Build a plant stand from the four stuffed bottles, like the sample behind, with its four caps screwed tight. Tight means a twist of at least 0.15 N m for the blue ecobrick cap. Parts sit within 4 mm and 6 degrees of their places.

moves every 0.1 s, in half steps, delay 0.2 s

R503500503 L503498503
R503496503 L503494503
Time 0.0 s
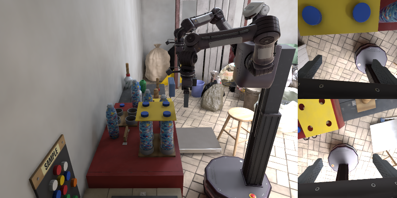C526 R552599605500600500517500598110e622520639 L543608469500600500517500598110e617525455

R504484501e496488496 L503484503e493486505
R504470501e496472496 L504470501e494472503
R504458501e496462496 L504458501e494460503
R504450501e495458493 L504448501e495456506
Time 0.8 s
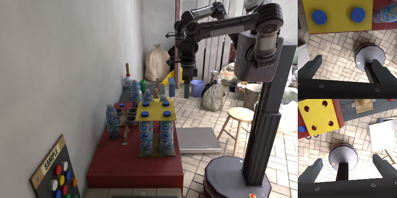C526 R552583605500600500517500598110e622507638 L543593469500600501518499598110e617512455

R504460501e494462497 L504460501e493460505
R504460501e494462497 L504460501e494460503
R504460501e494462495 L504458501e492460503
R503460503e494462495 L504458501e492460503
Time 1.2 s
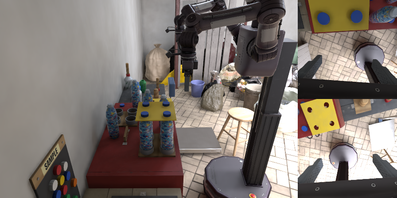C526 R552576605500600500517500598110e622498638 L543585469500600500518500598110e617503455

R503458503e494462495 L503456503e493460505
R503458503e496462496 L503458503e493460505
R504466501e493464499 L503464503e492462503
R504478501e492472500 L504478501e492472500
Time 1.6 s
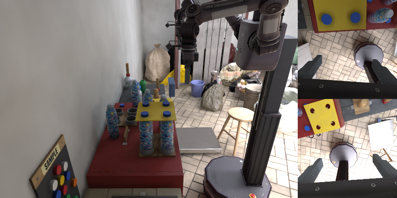C526 R552566605500600500517500598110e622489638 L543575469500600500517500598110e617494455

hold
L503498503
hold
hold
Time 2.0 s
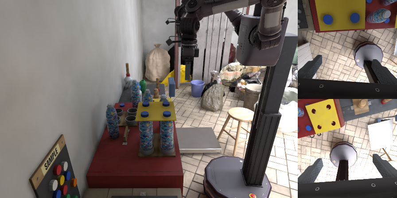C526 R552564605500600500517500598110e622486639 L543574469500600501517499598110e617491455

hold
B501501501
B505504504
B511510511
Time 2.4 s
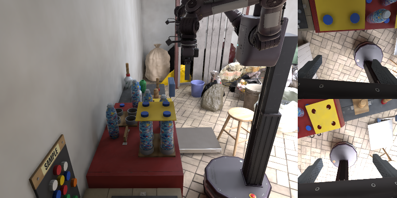C526 R552564605500600500517500599110e622486639 L543574469500600500517500598110e617490455

B518517518
B525523524
B532528529
B536533534
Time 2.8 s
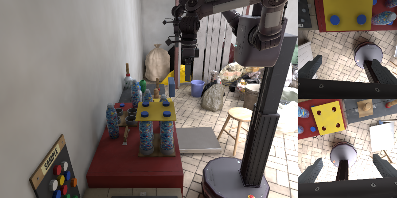C526 R542564595500600500512500599110e609486630 L539573459500600500512500599110e613490447

B539537538
B541539540
B543540542
B543541542
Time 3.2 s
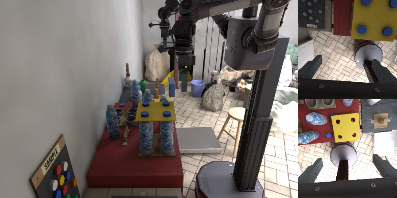C526 R518564566500600500501500600110e582486610 L531574430500600500501500600110e607490428

B543541542
B541539540
B538535537
B534531533
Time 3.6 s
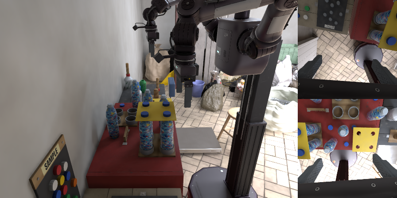C526 R497564531500600500488500599110e554485583 L527574397500600501488499599110e603491405

B530527529
B524522523
B517516516
B510509510
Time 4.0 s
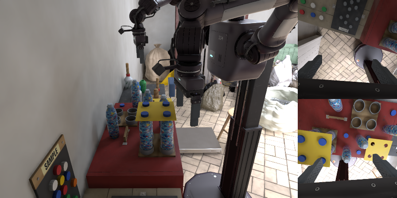C526 R484564503500600500479500598110e537485563 L526574373500600501479499598110e602490390

hold
hold
hold
hold
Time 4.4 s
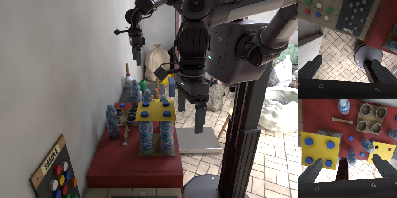C526 R483564500500600500478500597110e534485559 L527573371500600500478500598110e602490387

hold
hold
hold
hold
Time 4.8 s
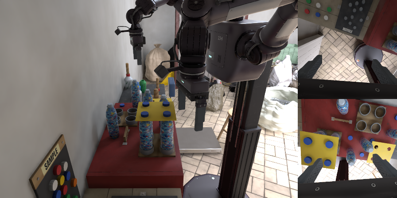C526 R483564500500600500478500597110e534486558 L527574371500600500478500598110e601490387

hold
hold
R506514517500500500484
R508530527
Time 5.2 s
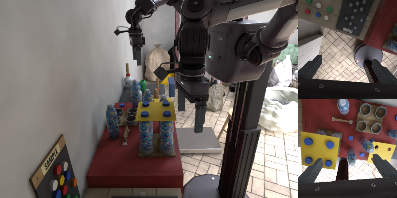C526 R483564500500600500478500597110e534486558 L527574371500600500478500597110e601490387

R509548541497494503500
R511564553496490507500
R515578566495486509500e485546584
R519584574495482512500e487562594
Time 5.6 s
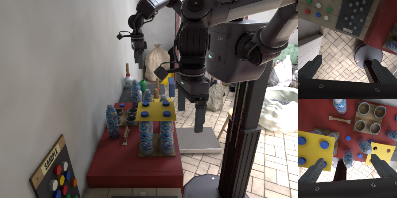C526 R485577509497600499472500596094e532490569 L527574371500600501478499598110e601490387

R517588576495480512500e493570594
R517588573495480512500e498576588
R515580563496482513500e505580580
R514572556496484513500e514574570
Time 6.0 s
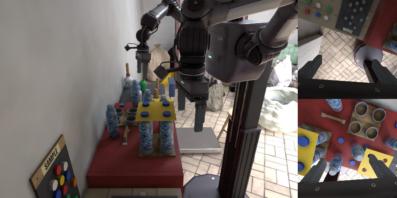C526 R488596525489599493458501591094e531505590 L527573371500600500478500598110e601490387

R512560546498486509500e516560553 L503500500
R510548539499492507500e513552539
R507536528e508536524
R506526517500498500500
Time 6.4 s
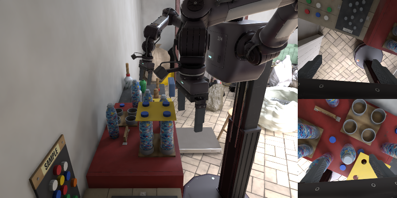C526 R490609535483598490451500587094e535519604 L527574371500600500478500597110e601491387

R505514510
hold
hold
hold
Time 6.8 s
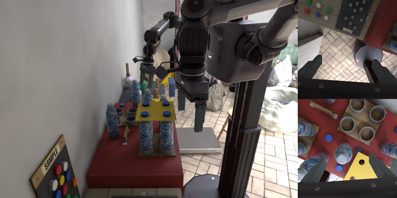C526 R490612537483598490450500587094e536522606 L527574371500600500478500597110e601491387

hold
hold
hold
R504496501
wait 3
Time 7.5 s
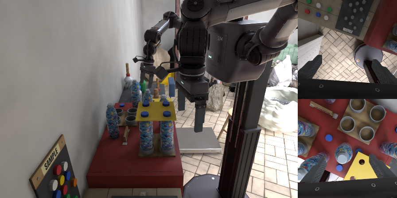C526 R491611536483598490450500587094e536522606 L527574371500600500478500597110e601491387

R503518497e488514495
R505542494e483528495
R505564491e477534490
R505574491500500503500e475540485
R505572494e478538485
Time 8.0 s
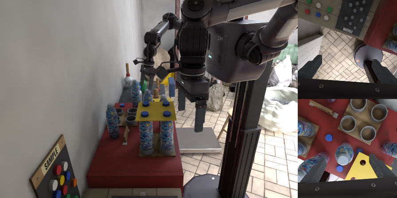C526 R491619535483598490450500587094e533527605 L527574371500600500478500597110e601490387

R504560498
R504544501
R503530503
R501518501
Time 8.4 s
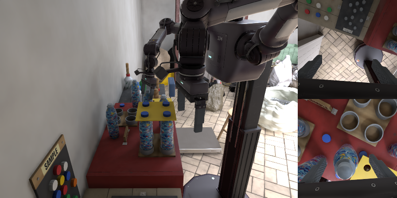C526 R491632534483598491451499587094e530533603 L527574371500600500478500597110e601490387

R501510501
R501504501
hold
hold
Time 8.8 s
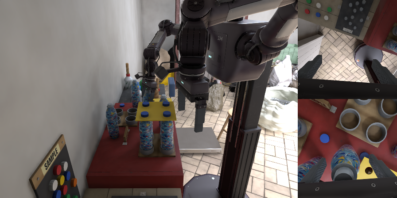C526 R491636534482598490450500587094e529534602 L527574371500600500478500597110e601491387

R503498503500502500460
R503498503500502500460
R503500500500500500460
hold
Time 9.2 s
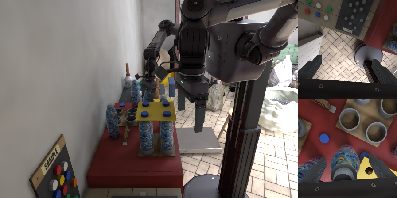C526 R492636534482598491451500587094e529534602 L527574371500600500478500597110e601490387

R501498501500500500460
hold
hold
hold
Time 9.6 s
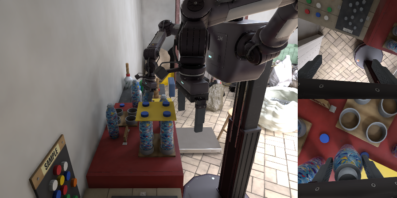C526 R491636534482598491451499587062e529534602 L527574371500600500478500597110e601490387

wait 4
R501476501
R501450501
R503434500
R499428501e509470502
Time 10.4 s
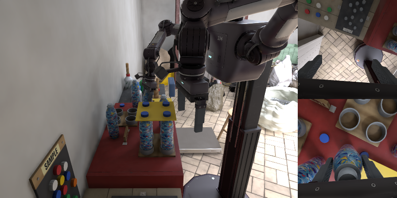C526 R491633534482598491451500587062e530533603 L527574371500600500478500597110e601490387

R473436508
R444452516
R412470528
R390484537
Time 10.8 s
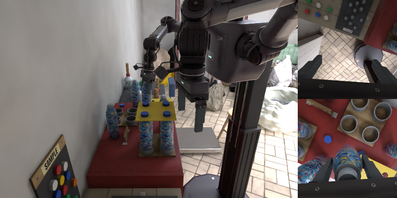C526 R485618536483598491451500587062e532528604 L527574371500600500478500597110e601491387

R381496540e469494463
R383502542e463492452
R390508540
R402510535
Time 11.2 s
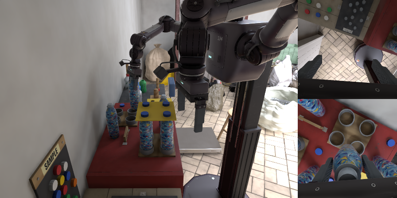C526 R463617543483598490451500587062e526526597 L527574371500600500478500598110e601491387

R418512530
R436512525
R455512519
R471510514
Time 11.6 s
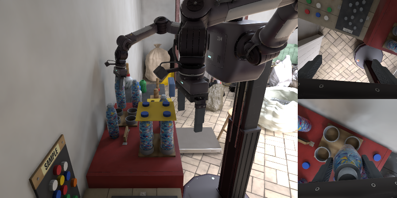C526 R440620551483598490451500587062e519529586 L527574371500600500478500597110e601491387

R488504508
R499500501
hold
hold
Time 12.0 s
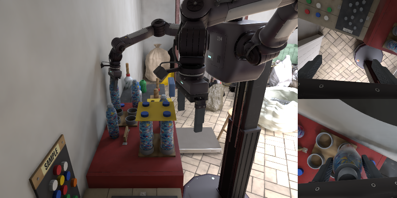C526 R436622552483598491451500587062e517531583 L527574371500600500478500598110e601491387

R507512501
R510530501
R508538500
R506534500
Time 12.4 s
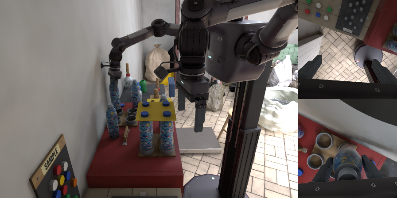C526 R436624552482598491451499587062e517533583 L527574371500600500478500597110e601491387

R506536503
R504544504
R502548507
R500550511e494514489
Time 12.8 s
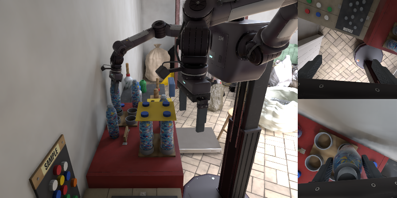C526 R437627551480598491451498587063e516534582 L528574371499600501478499597110e601491387

Re495514490
hold
hold
hold
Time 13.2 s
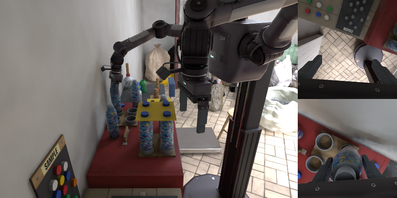C526 R436627550480597490451499587063e516534581 L528574370500600501478499597110e600491387

R505530515
R502512515
R501492514
R500474511
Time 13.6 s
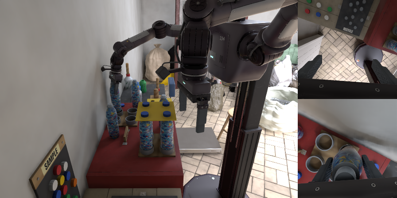C526 R436627551481598489451500587062e516534581 L528574371500600501478499597110e600491387

R506464503
R510464498
R511478500
hold
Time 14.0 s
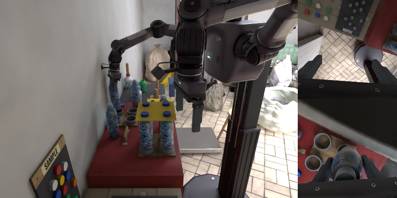C526 R435623553483598491451500587062e517531583 L526574372500600500478500598110e601491387

hold
hold
hold
hold
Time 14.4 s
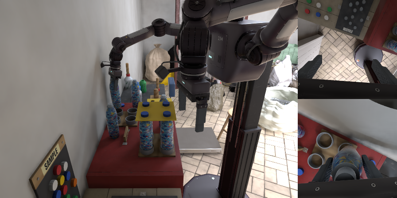C526 R436622552482598491451500587062e517531582 L527574371500600500478500597110e601491387

R509514502496500504500
R511532502495500509500
R510542504496500507500
R504540501
